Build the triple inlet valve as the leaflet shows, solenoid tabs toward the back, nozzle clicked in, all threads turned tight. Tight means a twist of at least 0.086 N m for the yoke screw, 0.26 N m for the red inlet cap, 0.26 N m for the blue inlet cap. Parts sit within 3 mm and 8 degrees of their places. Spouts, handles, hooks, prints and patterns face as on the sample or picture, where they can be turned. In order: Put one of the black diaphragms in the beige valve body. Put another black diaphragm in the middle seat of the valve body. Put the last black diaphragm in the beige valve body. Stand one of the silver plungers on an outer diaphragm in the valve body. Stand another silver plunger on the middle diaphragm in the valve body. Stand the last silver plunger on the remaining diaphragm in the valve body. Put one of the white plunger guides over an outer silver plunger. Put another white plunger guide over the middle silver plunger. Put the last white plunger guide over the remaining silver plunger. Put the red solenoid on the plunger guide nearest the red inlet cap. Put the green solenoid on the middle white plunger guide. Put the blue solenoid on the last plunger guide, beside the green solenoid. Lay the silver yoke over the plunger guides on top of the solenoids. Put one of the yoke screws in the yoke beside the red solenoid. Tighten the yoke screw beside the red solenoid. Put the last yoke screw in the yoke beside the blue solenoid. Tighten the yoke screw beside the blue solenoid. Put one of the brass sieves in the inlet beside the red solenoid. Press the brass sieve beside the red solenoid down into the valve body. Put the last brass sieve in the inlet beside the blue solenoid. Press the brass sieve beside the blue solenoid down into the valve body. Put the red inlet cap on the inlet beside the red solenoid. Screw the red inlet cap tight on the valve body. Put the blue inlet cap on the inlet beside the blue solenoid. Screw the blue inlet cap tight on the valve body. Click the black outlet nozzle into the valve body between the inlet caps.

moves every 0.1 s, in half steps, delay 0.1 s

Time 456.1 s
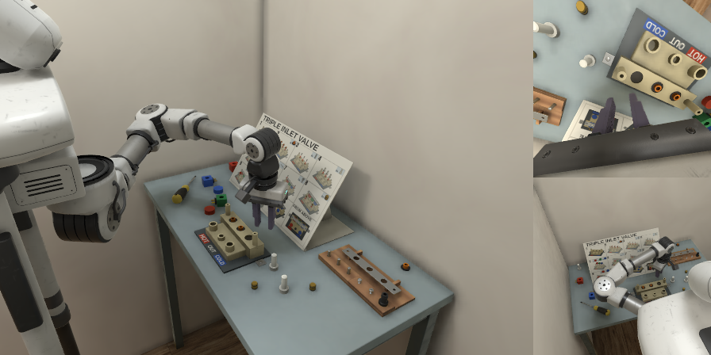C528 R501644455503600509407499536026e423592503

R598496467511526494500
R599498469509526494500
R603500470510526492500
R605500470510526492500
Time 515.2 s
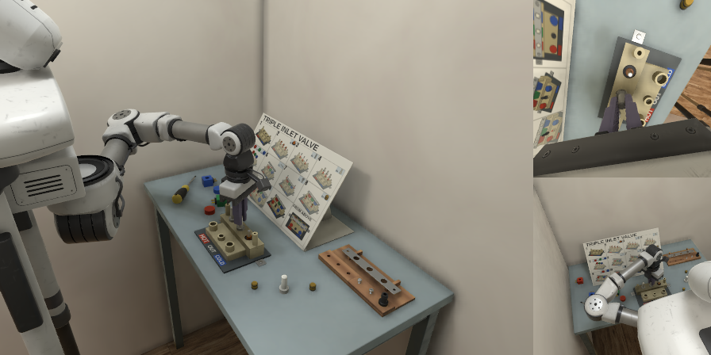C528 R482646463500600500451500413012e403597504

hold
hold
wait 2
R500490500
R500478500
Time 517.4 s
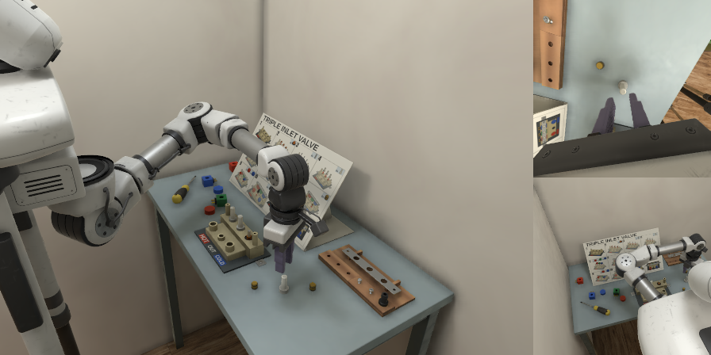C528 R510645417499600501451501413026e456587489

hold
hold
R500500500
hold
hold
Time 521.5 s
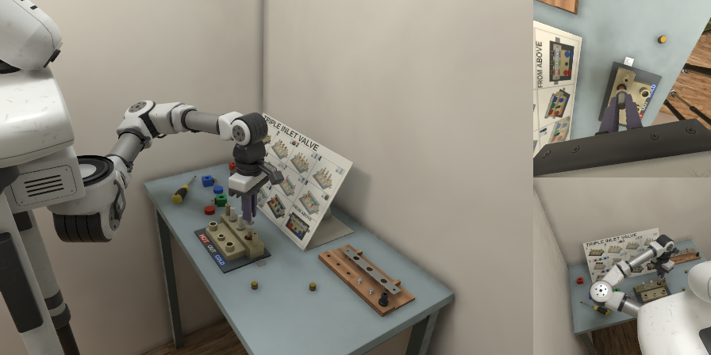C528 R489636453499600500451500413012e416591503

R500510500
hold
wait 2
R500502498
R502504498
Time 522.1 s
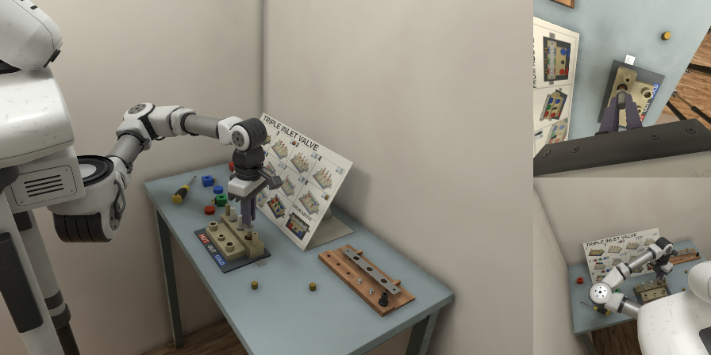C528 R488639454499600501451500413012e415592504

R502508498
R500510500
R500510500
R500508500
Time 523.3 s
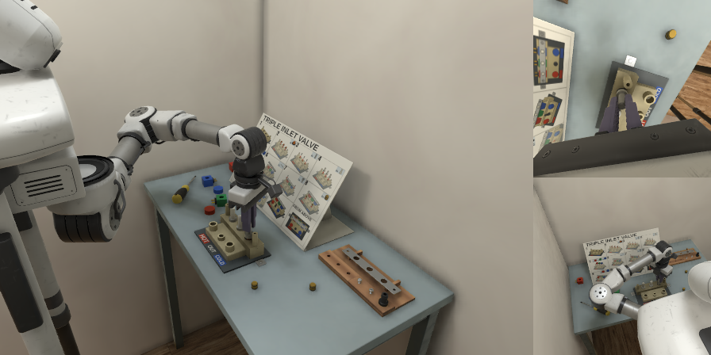C528 R489644453499600501451500413012e416594504

R500508500
R500506500
hold
hold
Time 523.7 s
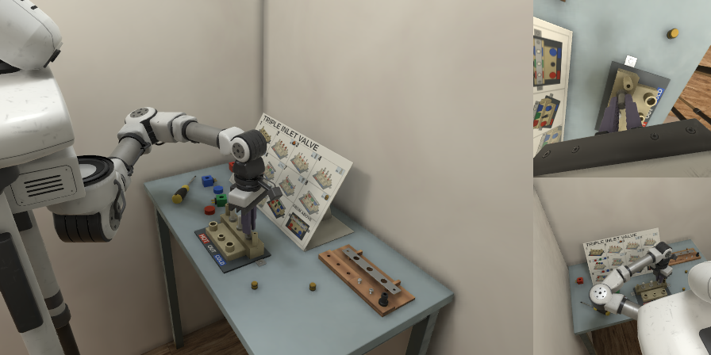C528 R489646453499600501451500413012e416595504

hold
R500502500498500500510
R500502500498500500509
hold
hold
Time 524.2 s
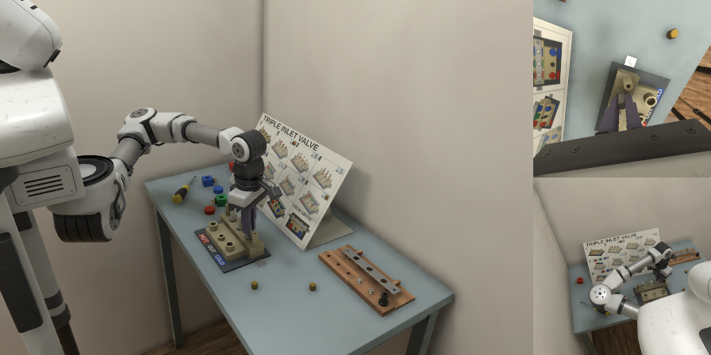C528 R489646453499600500451499413012e415595504

hold
hold
hold
hold
R500488500500500500524
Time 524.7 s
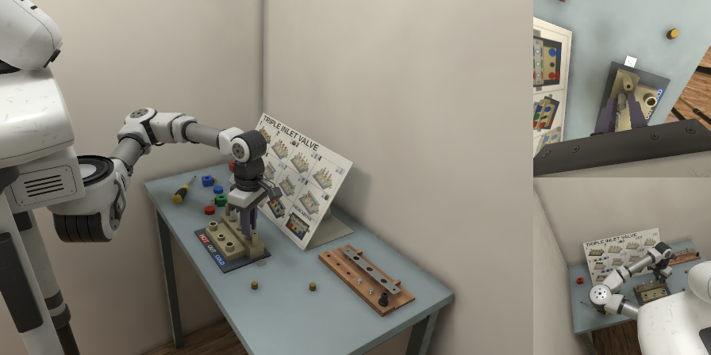C528 R489646453499600500451499413021e415596504

R500472500
R500446502
R499426504
R497408514500498500500
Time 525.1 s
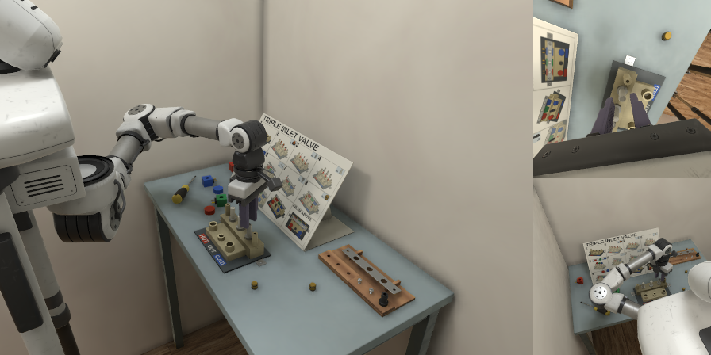C528 R489638454499600500451499413035e415593504

R495398528500494500500
R493400548500488500500e463432481
R490410565502484500500e453434479
R487426583502480500500e454460485
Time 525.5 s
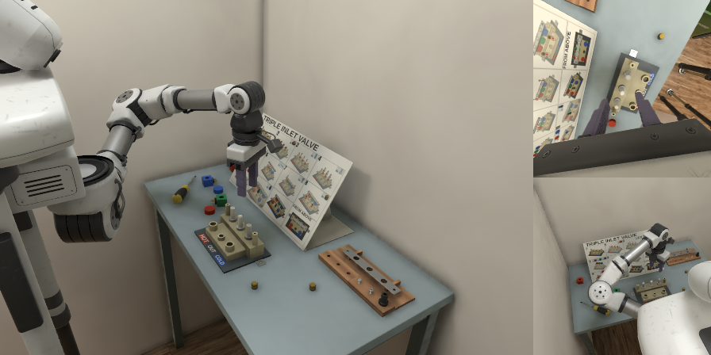C528 R487617461499600500457499410045e411582501

R485444595500478500500e459484492
R485458603500476500500
R484468609500476500500
R484478611502474500500
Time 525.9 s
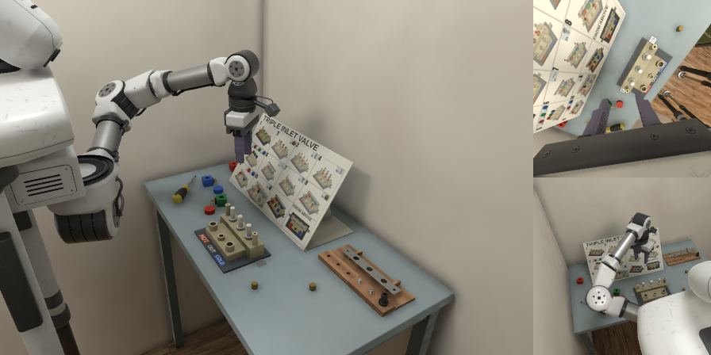C528 R484605481499600500472499404045e402576499

R481486612502474500500
R481490612502474500500
R483496613500474500500
R483502613500474500500
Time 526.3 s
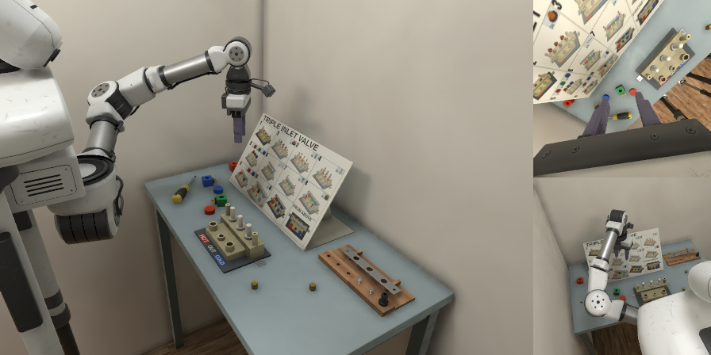C528 R480602505499600499491499400045e397576498

R483506613502474500500
R484510611502472500500
R486516611502474500500
R486526611502474500500
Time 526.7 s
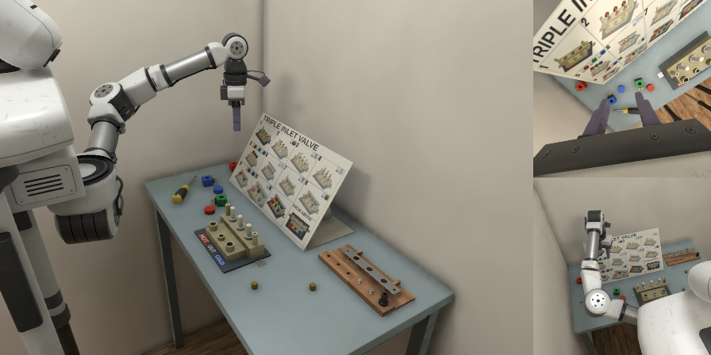C528 R476604529499600499511499401045e398577499

R484534609502474500500
R485544603502476500500
R488556599502478500500
R490572588502480500500
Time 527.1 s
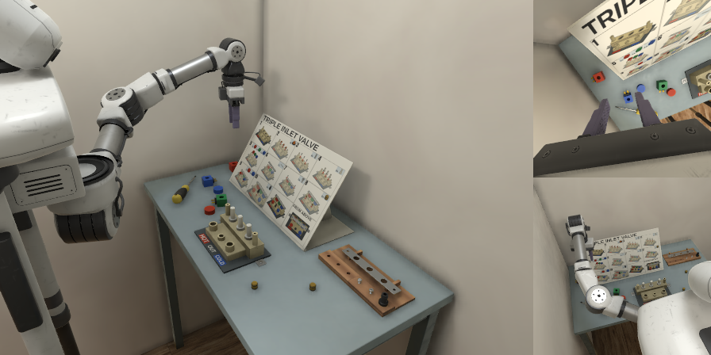C528 R472613554499600499531499405045e405582501

R490584575502482500500
R493592558502486500500
R499594540502492500500
R500590524502496500500
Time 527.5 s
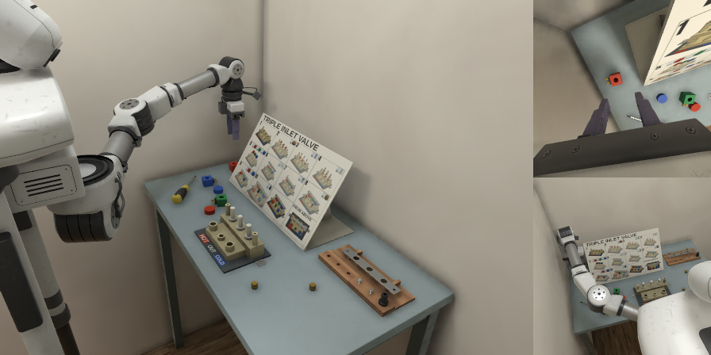C528 R470629566499600499540499408045e409589503

R499580514502496500500
R499568508
R501558504
R502542502
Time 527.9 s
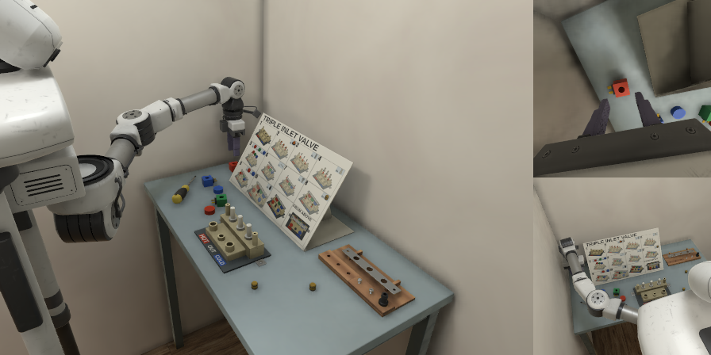C528 R469645569498600499542500409045e408597505

R500530500
R500518500
R500512500
hold
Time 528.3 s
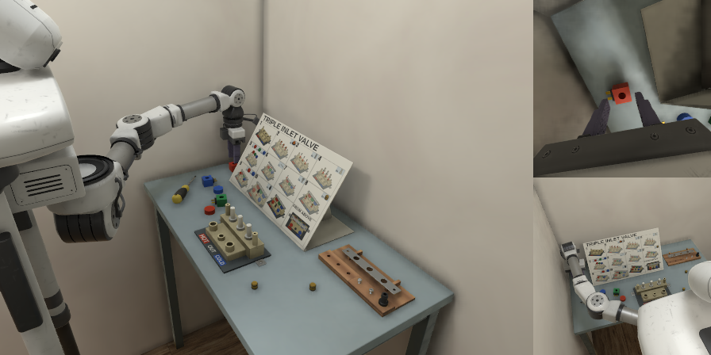C528 R470651569498600500542500409045e408600505

hold
hold
R502512500498500498500
R502522500
R500522500
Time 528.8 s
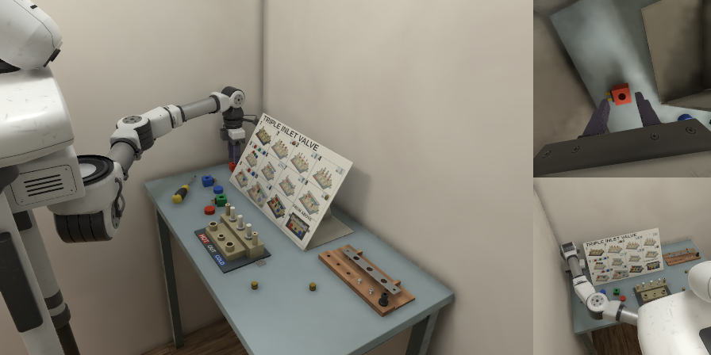C528 R470652569499600499542500409045e407601505

R500514500
R500508500
hold
hold
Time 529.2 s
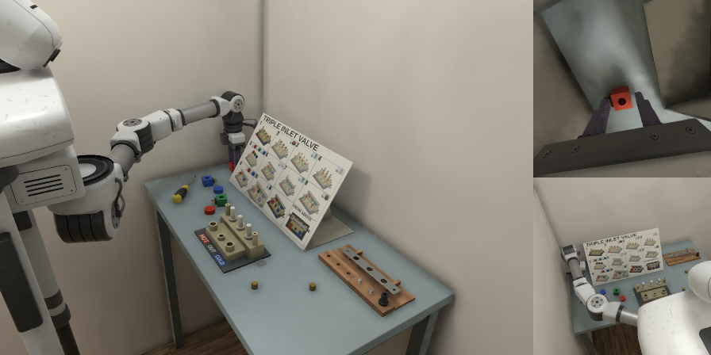C528 R470656569499600499542499409045e407603505

hold
R500498500500498500482
hold
hold
hold
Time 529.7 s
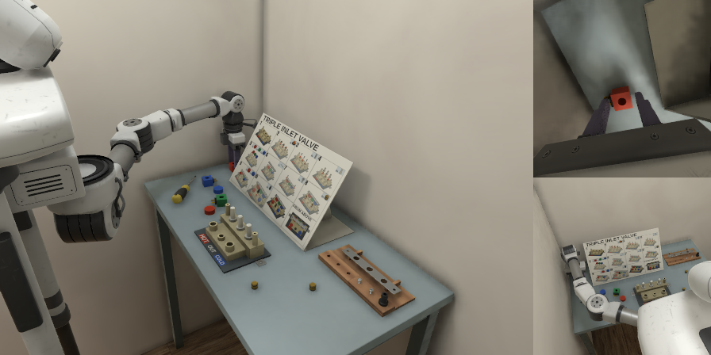C528 R470656569499600499543499410039e407603505

hold
R500500500500500500493
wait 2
R500496500
R500490500
R502478500
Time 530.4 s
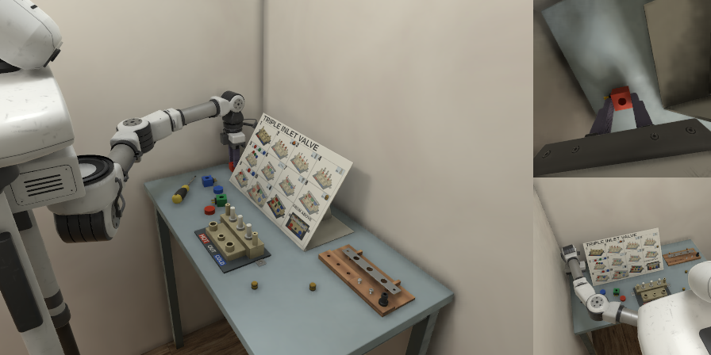C528 R470655569499600499543499410031e407603505

R500468500
R500456498500502500500
R498448498
R499436494500502500500
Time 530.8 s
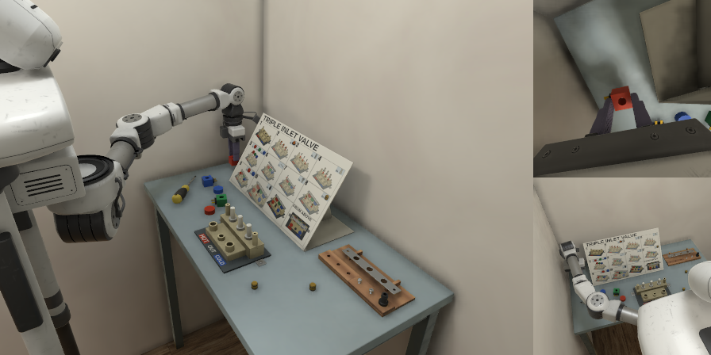C528 R470646569500600499542499409031e408598505

R498428489500502500500
R495418483500504500500
R493412474500508500500
R491406460500512500500
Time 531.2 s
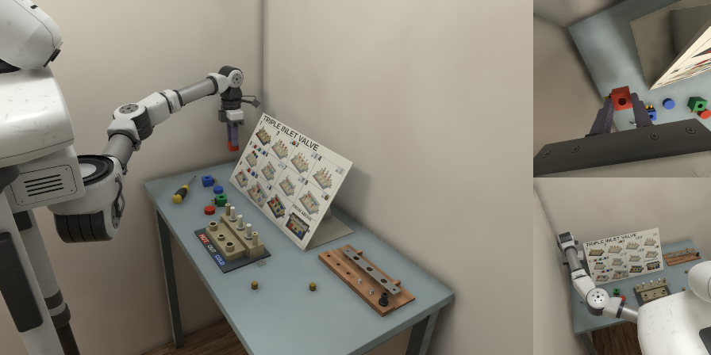C528 R469632566500600499540500408031e408592504

R489404449500514500500
R488408435500518500500
R485416424500524502500
R486428412500528502500
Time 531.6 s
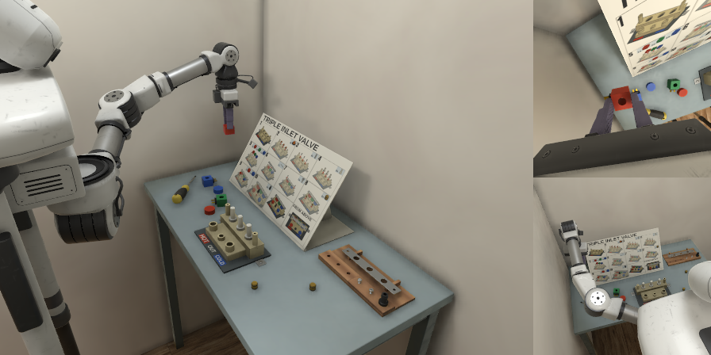C528 R467612554500600500529500404031e401582501

R487440404498532500500e454480485
R488452398498534500500
R490460397498538500500
R495468395500540500500e460466474
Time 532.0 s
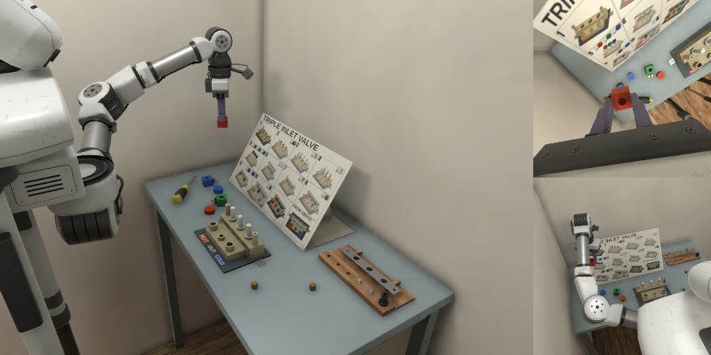C528 R464600534499600501505501400031e391577497

R497478396500540502500e464466475
R500486400498540502500e475482483
R503492405498540500500
R506498410498540500500
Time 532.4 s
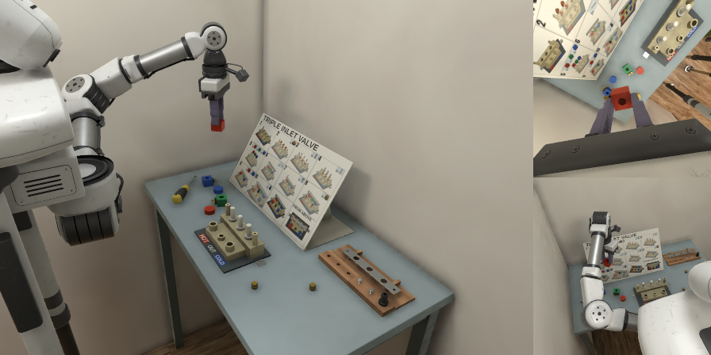C528 R464595510499600501472501404031e383571492

R510500412498540500500
R513506417498540500500
R514512421498540500500
R518520426500540500500
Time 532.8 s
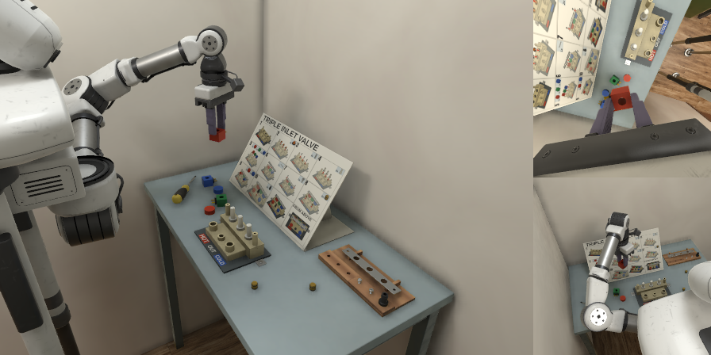C528 R466596494499600501449501414031e383572493

R521526431500540500500
R526540436500540500500
R529554442498538500500
R531578455498534500500e529532520
